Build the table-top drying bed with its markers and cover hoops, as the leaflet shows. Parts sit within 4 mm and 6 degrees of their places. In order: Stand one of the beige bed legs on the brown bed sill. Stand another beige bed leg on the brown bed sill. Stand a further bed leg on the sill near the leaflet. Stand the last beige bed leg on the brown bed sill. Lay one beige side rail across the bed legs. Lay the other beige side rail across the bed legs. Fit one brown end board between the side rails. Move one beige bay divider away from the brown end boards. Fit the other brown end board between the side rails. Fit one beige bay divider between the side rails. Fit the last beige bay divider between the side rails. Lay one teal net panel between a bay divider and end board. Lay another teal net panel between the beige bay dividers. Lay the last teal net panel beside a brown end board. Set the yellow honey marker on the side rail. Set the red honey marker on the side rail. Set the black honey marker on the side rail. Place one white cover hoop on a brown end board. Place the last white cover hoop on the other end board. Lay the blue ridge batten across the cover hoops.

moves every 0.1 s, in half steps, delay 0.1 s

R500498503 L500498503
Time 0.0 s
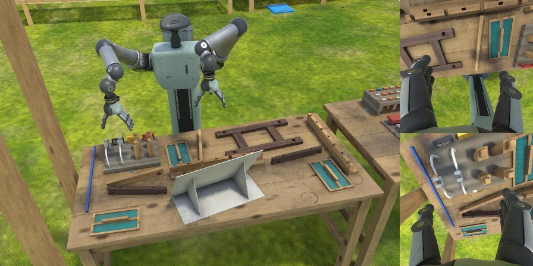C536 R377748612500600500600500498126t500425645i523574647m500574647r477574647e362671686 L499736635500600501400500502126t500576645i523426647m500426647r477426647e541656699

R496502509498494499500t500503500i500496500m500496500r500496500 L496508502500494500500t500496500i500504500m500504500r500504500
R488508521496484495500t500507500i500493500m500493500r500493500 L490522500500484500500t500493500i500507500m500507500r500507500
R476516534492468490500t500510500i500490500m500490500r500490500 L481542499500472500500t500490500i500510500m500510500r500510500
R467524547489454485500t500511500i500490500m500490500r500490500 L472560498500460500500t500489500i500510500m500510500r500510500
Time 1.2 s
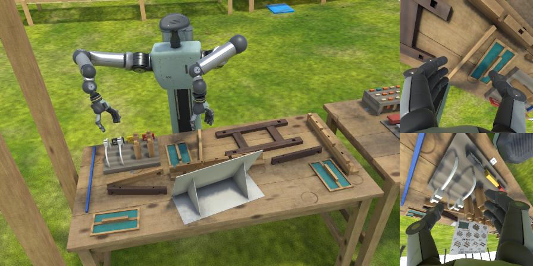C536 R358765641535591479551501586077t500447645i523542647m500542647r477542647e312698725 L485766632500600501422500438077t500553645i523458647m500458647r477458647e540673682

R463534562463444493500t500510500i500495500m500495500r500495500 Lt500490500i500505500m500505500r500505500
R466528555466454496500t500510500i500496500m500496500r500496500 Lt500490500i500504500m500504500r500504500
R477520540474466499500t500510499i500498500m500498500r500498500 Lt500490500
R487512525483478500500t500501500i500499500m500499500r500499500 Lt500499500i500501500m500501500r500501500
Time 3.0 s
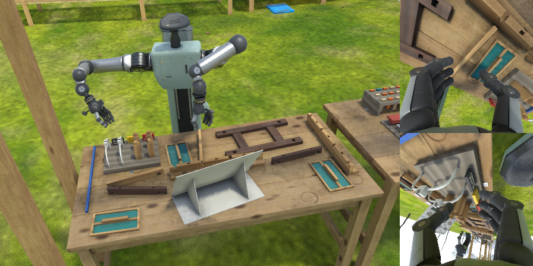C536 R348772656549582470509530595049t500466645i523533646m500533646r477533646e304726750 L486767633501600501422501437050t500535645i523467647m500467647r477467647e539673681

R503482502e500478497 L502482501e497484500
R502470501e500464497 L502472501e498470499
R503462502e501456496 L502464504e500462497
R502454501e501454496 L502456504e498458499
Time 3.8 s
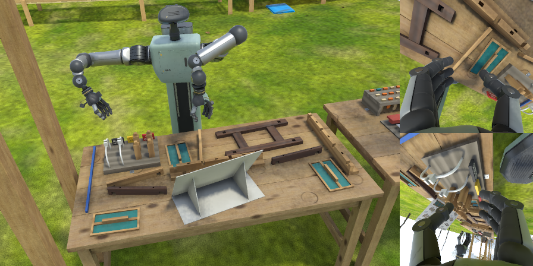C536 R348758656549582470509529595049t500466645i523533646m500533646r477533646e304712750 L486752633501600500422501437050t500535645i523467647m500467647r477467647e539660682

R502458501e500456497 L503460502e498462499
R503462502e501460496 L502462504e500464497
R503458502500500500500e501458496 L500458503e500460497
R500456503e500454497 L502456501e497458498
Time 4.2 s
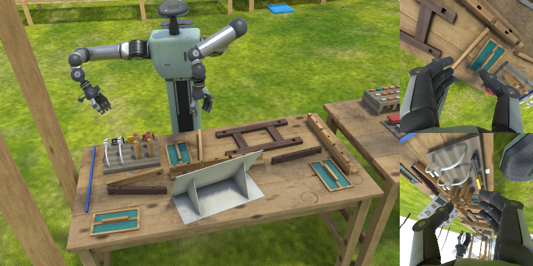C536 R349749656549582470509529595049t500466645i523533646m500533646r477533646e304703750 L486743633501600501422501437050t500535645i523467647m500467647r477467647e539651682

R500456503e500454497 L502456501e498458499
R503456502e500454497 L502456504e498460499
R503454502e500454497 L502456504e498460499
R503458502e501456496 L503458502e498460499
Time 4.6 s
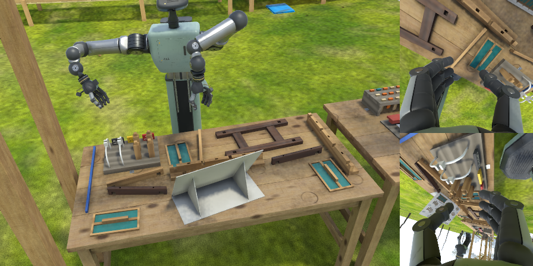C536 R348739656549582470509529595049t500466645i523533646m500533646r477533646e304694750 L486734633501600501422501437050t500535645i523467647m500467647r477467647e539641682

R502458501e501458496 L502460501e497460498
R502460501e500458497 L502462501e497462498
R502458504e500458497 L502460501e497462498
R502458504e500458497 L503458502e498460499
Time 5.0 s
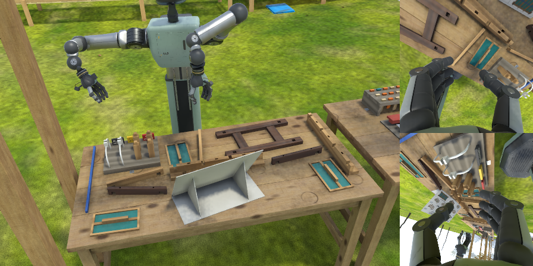C536 R348731656549582470509529595049t500466645i523533646m500533646r477533646e304685750 L486725632501600501422501437050t500535645i523467647m500467647r477467647e539632682

R503458502e500456497 L502458504e498460499
R503462502e500456497 L502462504e500462497
R503466502e500458497 L503468502e499464494
R502474501e500468497 L503478502e499474494
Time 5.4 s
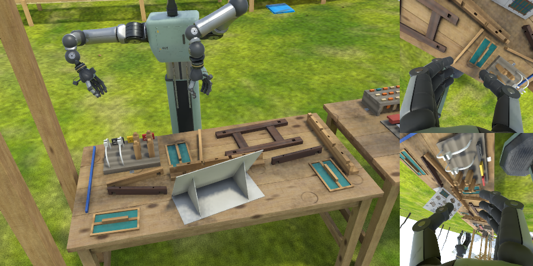C536 R349722656549582470509529595049t500466645i523533646m500533646r477533646e304676750 L486716633501600500422501437050t500535645i523467647m500467647r477467647e539624682

Re500482497 L503490502e498488496
hold
hold
L500496503
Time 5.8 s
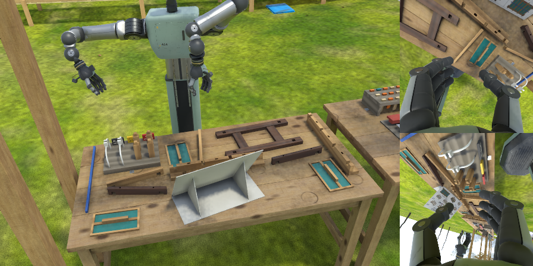C536 R348720656549582470509529595049t500466645i523533646m500533646r477533646e304672750 L486714633501600501422501437050t500535645i523467647m500467647r477467647e539620681

hold
hold
L503498502 B500495495
B499484485
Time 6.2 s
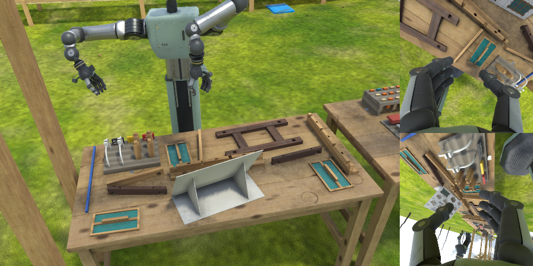C536 R348719656549582470509529595049t500466645i523533646m500533646r477533646e304672750 L485714633501600501422501437050t500535645i523467647m500467647r477467647e539620682

B498470472
B497458462
B497451455
B496448452
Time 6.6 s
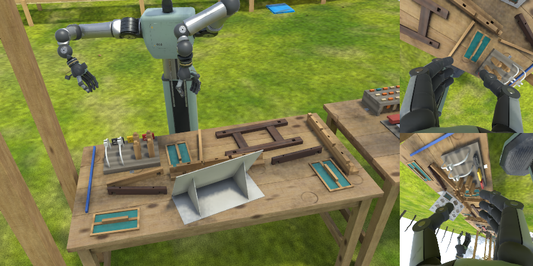C536 R331719665546582467516529594049t500466645i523533646m500533646r477533646e292672762 L466714631500600501418500443050t500535645i523467647m500467647r477467647e521620676

B496450454
B497459462
B498470471
B499484484
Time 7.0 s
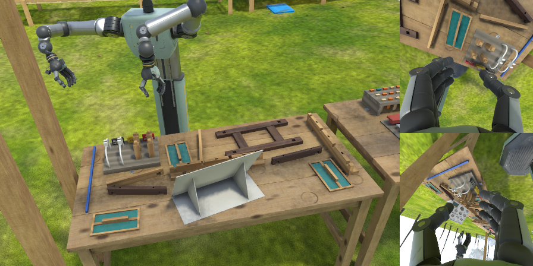C536 R294720685543581460529529591049t500466645i523533646m500533646r477533646e272673786 L423713634502600500411501455050t500535645i523467647m500467647r477467647e488620670

hold
hold
hold
hold
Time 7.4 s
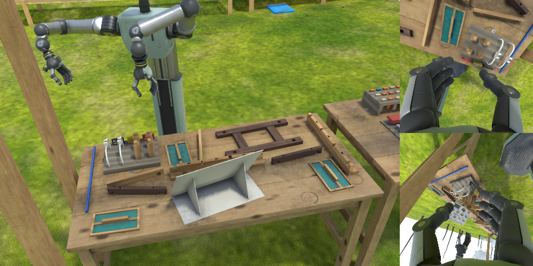C536 R290719689541582459531529590049t500466645i523533646m500533646r477533646e269672791 L418714634501600500410501457050t500535645i523467647m500467647r477467647e482620669

hold
hold
hold
hold
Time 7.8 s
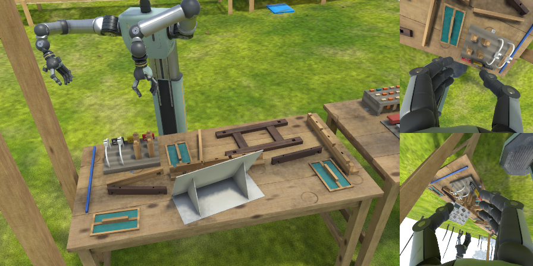C536 R289719690541582459532529590049t500466645i523533646m500533646r477533646e269672791 L417713635501600500410501457050t500535645i523467647m500467647r477467647e481620669

hold
hold
L493514503500490500500
L484534506500478500500
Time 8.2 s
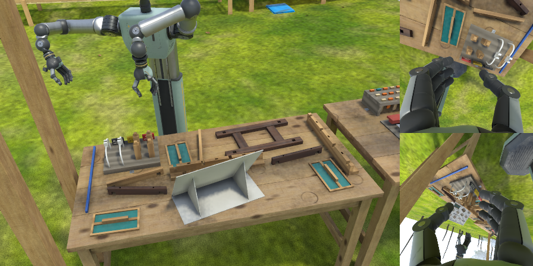C536 R290719689541582459531529590049t500466645i523533646m500533646r477533646e269672791 L417714634501600500410501457050t500535645i523467647m500467647r477467647e481620669

L475556504500464500500
L469574503498452499500
L462592502497440500500
L457600502499434502500
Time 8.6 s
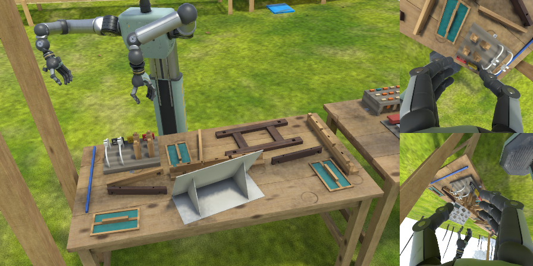C536 R289719690541582459532529590049t500466645i523533646m500533646r477533646e269672791 L412725635502600501424502435050t500535645i523467647m500467647r477467647e476627664

R503498502 L455606505499430502500
L455606505497430500500e444576472
L455602505497432500500
L457600506497432500500
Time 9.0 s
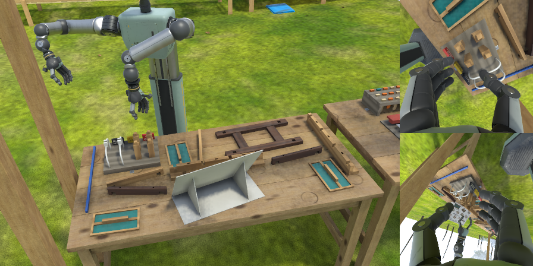C536 R289719689541582459532529590049t500466645i523533646m500533646r477533646e269672791 L402748635501600500465501406050t500535645i523467647m500467647r477467647e465644657

L463586503499442502500
L472568502499454502500
L482546502497468500500
L490526503499482502500
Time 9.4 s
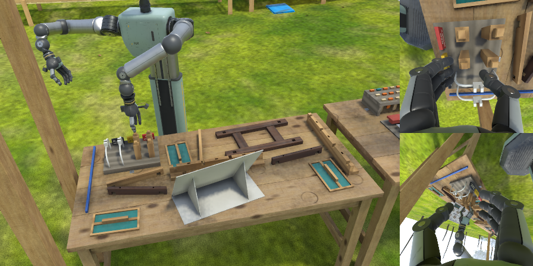C536 R289720689541582459532529590049t500466645i523533646m500533646r477533646e269672791 L393767636501600501508501400050t500535645i523467647m500467647r477467647e455660654

L498512503499492502500
L500502503
hold
L502498501500500500500
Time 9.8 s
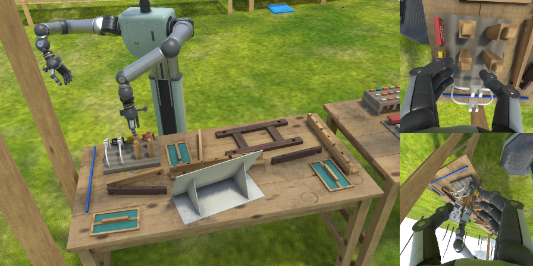C536 R289719690541582459532529590049t500466645i523533646m500533646r477533646e269672791 L391771636501600500517500401050t500535645i523467647m500467647r477467647e454663654

hold
hold
L505516503
L507534505500498503500
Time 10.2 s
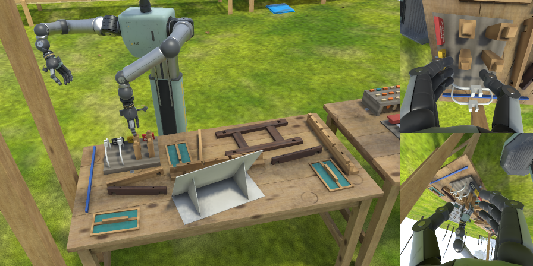C536 R289719689541582459532529590049t500466645i523533646m500533646r477533646e269672791 L391771636501600500517500401050t500535645i523467647m500467647r477467647e453663654

L508546503
L506546499t500498500i500502500m500502500r500502500
L503540502t500494500i500506500m500506500r500506500
L502528501t500491500i500509500m500509500r500509500
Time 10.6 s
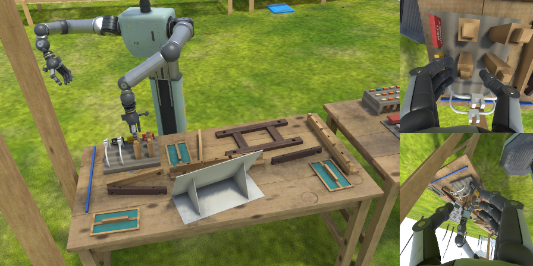C536 R289719689541582459532529590049t500466645i523533646m500533646r477533646e269672791 L392780637500600501518501402050t500535645i523467647m500467647r477467647e453669654

L502512501t500489500i500511500m500511500r500511500
L502502501t500494500i500504500m500504500r500504500
Lt500491498i500505499m500505499r500505499
Lt500480493i500510497m500511497r500510497
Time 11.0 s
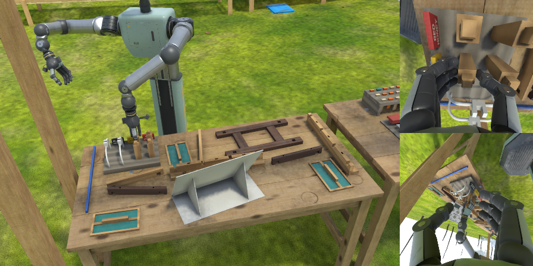C536 R289719690541582459532529590049t500466645i523533646m500533646r477533646e269672791 L391784637500600500518500402031t500525645i523477647m500477647r477477647e452672654

L503498502t500471487i500516495m500517495r500516495
Lt500472486i500514495m500519493r500515495
Lt500476488i500509497m500526491r500510497
Lt500482492i500501501m500523494r500502500
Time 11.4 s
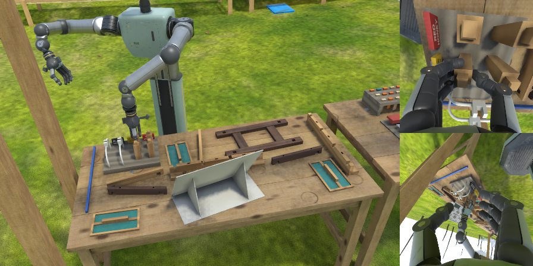C536 R289719689541582459532529590049t500466645i523533646m500533646r477533646e269672791 L391784637500600501518501402026t500516643i523490643m500472648r477489643e452672654

Lt500486494i500497502m500522494r500498502
Lt500488496i500495503m500521495r500496502
Lt500491497i500495502m500519495r500496502
Lt500494498m500518496r500495502
L502496501t500497499i500496501m500516496r500494502
L502484501t500499500i500496501m500515497r500494502e493484500
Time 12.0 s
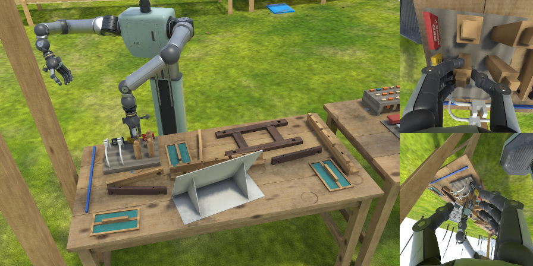C536 R289719689541582459532529590049t500466645i523533646m500533646r477533646e269672791 L392784637500600501518501402027t500515643i523487645m500471648r477488645e452672654

L502470501t500499500i500496501m500514497r500494501e498478499
L503458502t500499499r500496501e504472498
L504448505t500498499
L502426501m500514496r500499500
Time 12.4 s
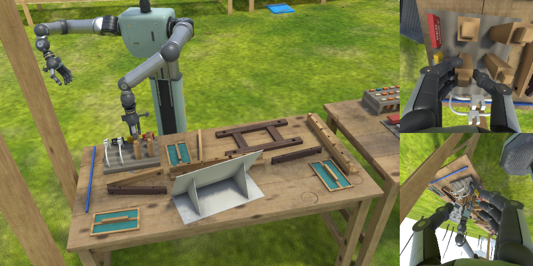C536 R289719689541582459532529590049t500466645i523533646m500533646r477533646e269672791 L392779637500600500518500402028t500519645i523484646m500474648r477483646e453667654

L502408504t500494498i500500501m500517495r500501500
L508392506500498500500t500492498i500501500
L521388512502494501500t500490497i500502499
L548404526502484501500t500491497m500515495
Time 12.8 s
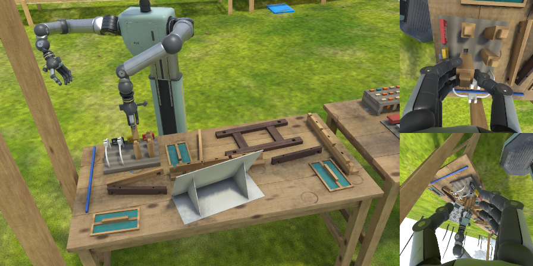C536 R289719689541582459532529590049t500466645i523533646m500533646r477533646e269672791 L392760637500600500518500402027t500521645i523484646m500476647r477484646e457656655

L577430540501474498500i500500499m500512496r500499500e575444511
L599464550501468498500t500492497i500499500e589454516
L609488557500464500500e601480517
L611506558502462501500m500516495e605504518
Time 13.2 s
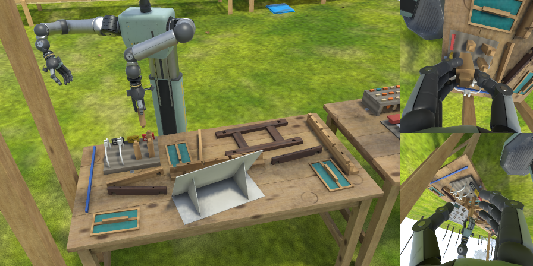C536 R289719689541582459532529590049t500466645i523533646m500533646r477533646e269672791 L407745644500600500535500406027t500520645i523485645m500475647r477484646e475644657

L613514558503460500500t500491497i500501500m500517495r500501500e607514522
L615516556501460498500t500490497e607518529
L614516553501462498500e606520538
L615516549501460498500e606524548
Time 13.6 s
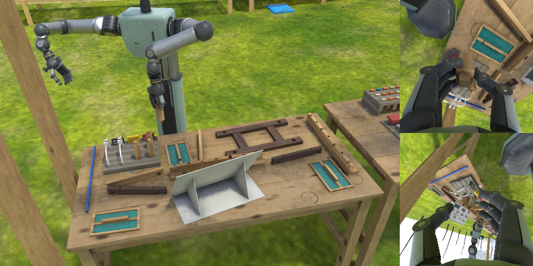C536 R289719689541582459531529590049t500466645i523533646m500533646r477533646e269672791 L431747656500600500561500421027t500520645i523485645m500476647r477484646e499646662

L619518547500458500500m500515495e613530562
L618518541500458500500e613536575
L623518538503456500500t500491497m500514496e612542591
L622520532503456500500t500492497i500499500r500499500
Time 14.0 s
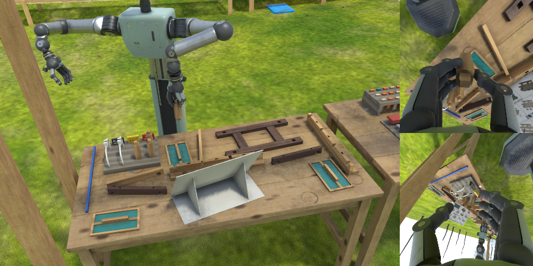C536 R289719689541582459532529590049t500466645i523533646m500533646r477533646e269672791 L456751666500600500582500443027t500520645i523485645m500476647r477484646e524653676

L616518526500456500500
L593514517501464498500
L567510508501474498500m500516494
L552508502500480497500t500491497i500501500m500517494r500501500
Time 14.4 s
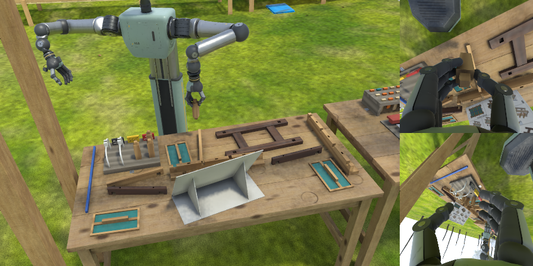C536 R290719690541582459531529590049t500466645i523533646m500533646r477533646e269672791 L480754671499600501596501471027t500520645i523484645m500476647r477484646e544664699

L549508503498480499500
L548508505500480500500t500489496
L545506505500482500500
L544504504501484498500t500490497m500516495e513508534
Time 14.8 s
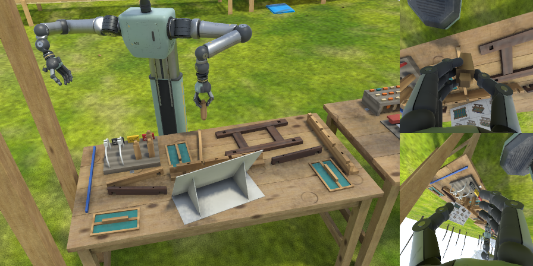C536 R289719689541582459532529590049t500466645i523533646m500533646r477533646e269672791 L491756671499600501599501487027t500520645i523485645m500476647r477484646e549670711

L540504502501484498500
L540506502498484499500
Re497500500 L540506502498484499500e510494531
L542508503500484500500e509488529
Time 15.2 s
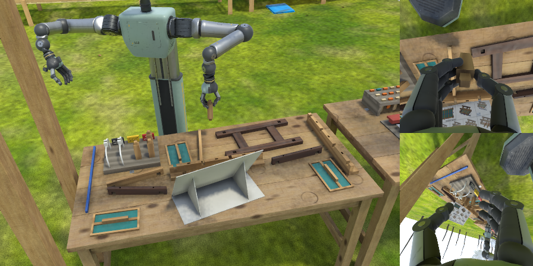C536 R290719689541582459531529590049t500466645i523533646m500533646r477533646e269672791 L500758672500600501600500499027t500520645i523485645m500476647r477484646e552672719

L565526504500476500500t500491497m500515495r500499500e510488539
L582544502498468499500i500499500e509494546
L569560502498472499500e504496525
L540568502500484500500m500516495
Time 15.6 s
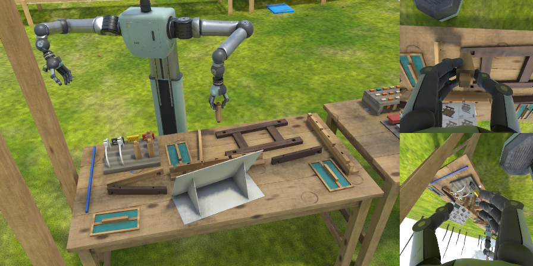C536 R289719689541582459532529590049t500466645i523533646m500533646r477533646e269672791 L513764672500600501599500517027t500520645i523485645m500476647r477484646e553670727

L518554503
L505534503
L499514502
Lt500490496i500501500m500517494
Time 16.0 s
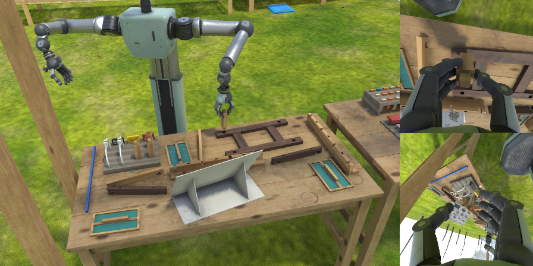C536 R290719689541582459532529590049t500466645i523533646m500533646r477533646e269672791 L519775672500600501597500524027t500520645i523485645m500476647r477484646e553670727

hold
hold
Lt500490497r500501500
hold
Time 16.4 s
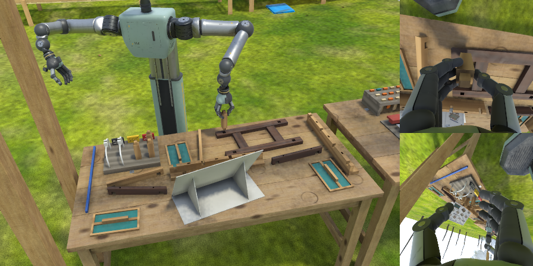C536 R290719690541582459532529590049t500466645i523533646m500533646r477533646e269672791 L519776672500600501597500524027t500520644i523485645m500476647r477484646e553670726

Lt500489496m500518494
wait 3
L499500502
L496500502
hold
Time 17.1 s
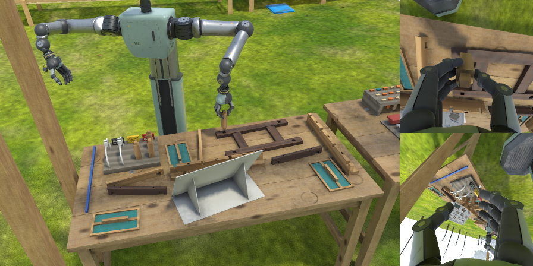C536 R290719689541582459532529590049t500466645i523533646m500533646r477533646e269672791 L519776672500600501597500524027t500520645i523485645m500476647r477484646e553670726

L499498502
hold
hold
L501510498498498499500
L502522497
